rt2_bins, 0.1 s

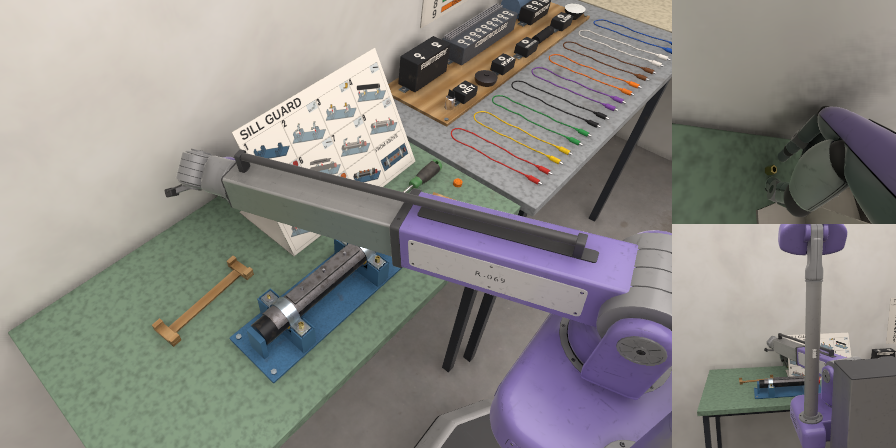R 880 73 27, -15 -23 -96, 73 -68 5, 7, tips 15 29 122, 16 66 123, 6 36 87, -9 31 78, -18 32 70. Base. Camera 97 571 929, 45 -48 -75, -75 -66 -2

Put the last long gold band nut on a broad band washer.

0 128 127 127 128 128 128 235 128 128 128 128 128 128 128 128 128 128 128 128 128 128 128 128 128 128
